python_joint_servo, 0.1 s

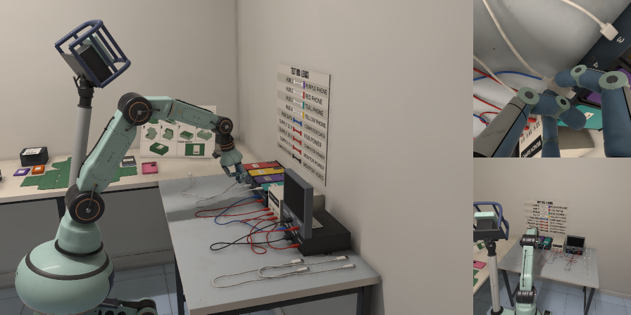R joints -15 14 87 -7 52 13, 562 126 83, 26 2 -97, 96 7 26, 22, tips 0 28 101, 14 4 136, -14 4 136. Torso joints 74. Base. Camera 170 -1496 710, 22 93 -30, 97 -24 -2
arm.servo_j([-0.256, 0.249, 1.512, -0.124, 0.899, 0.233])
arm.gripper.move(0.022)
arm.move_thumb(0.000, 0.028, 0.101)
arm.move_index(0.014, 0.004, 0.136)
arm.move_middle(-0.014, 0.004, 0.136)
torso.move(0.074)
base.move(0.000, 0.000, 0.000)

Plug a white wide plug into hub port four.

arm.servo_j([-0.235, 0.307, 1.459, -0.125, 0.911, 0.266])
arm.gripper.move(0.007)
arm.move_index(0.005, 0.003, 0.131)
arm.move_middle(-0.004, 0.003, 0.131)
